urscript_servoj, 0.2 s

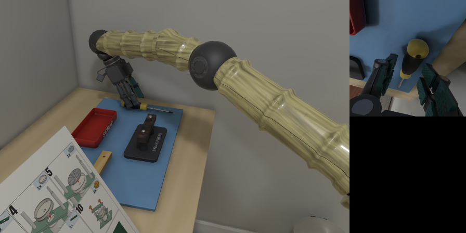R joints 108 19 4 30 -26 -103 -34, 899 -553 854, -47 -15 -87, 32 -95 -1, 50. Torso joints 454. Base. Camera 346 209 1360, 38 -76 -53, -88 -48 7
servoj([1.8916, 0.3319, 0.0669, 0.5258, -0.4497, -1.7967, -0.5919])
rq_move(142)
set_torso([0.454])
set_base([0.000, 0.000, 0.0000])

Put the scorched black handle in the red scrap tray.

servoj([1.9823, 0.3298, 0.0609, 0.6404, -0.4808, -1.7214, -0.6524])
set_base([0.000, 0.000, -0.0002])
